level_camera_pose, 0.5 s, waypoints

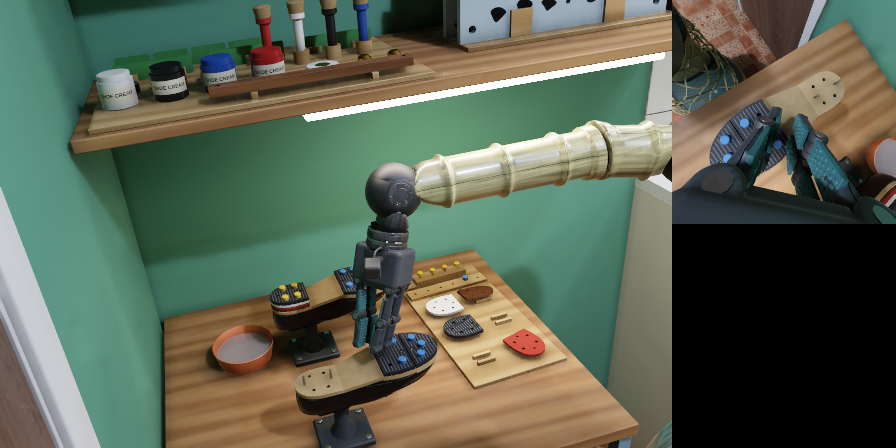R -1 615 782, -21 93 -30, -81 0 58, 18. Base. Camera 792, -5 46 88, 100 10 0
R500654445479593470419500558018 B500500500

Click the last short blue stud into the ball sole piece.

R508650461
